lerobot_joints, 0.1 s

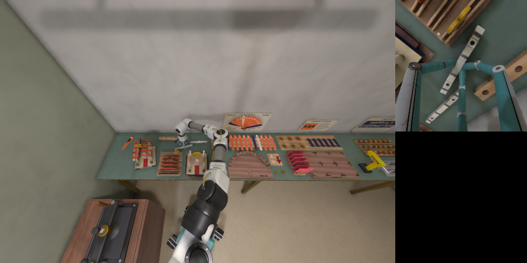R joints 44 73 -60 70 -97 72 -140, 470 -568 26, 0 0 -100, 71 -71 0, 9, tips 0 -18 198, 5 6 197, -5 6 197. Torso joints 433. Base. Head -59 53. Camera 19 -77 1150, 31 -51 -80, -86 -51 0
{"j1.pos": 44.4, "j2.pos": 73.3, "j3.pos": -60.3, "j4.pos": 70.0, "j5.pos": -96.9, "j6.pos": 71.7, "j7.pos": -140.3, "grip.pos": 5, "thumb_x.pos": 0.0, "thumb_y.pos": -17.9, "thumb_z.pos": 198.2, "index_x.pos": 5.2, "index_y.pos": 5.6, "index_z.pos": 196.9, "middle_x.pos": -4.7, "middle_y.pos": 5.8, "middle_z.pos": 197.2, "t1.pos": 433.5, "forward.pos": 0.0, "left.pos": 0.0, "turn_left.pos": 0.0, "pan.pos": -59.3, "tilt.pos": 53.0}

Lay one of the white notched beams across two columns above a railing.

{"j1.pos": 46.3, "j2.pos": 76.4, "j3.pos": -58.8, "j4.pos": 74.0, "j5.pos": -96.2, "j6.pos": 75.4, "j7.pos": -126.9, "grip.pos": 0, "thumb_x.pos": 0.0, "thumb_y.pos": -0.4, "thumb_z.pos": 192.4, "index_x.pos": -4.9, "index_y.pos": -5.9, "index_z.pos": 191.8, "middle_x.pos": 6.3, "middle_y.pos": -7.7, "middle_z.pos": 191.1, "t1.pos": 433.5, "forward.pos": 0.0, "left.pos": 0.1, "turn_left.pos": 0.0, "pan.pos": -59.2, "tilt.pos": 53.0}
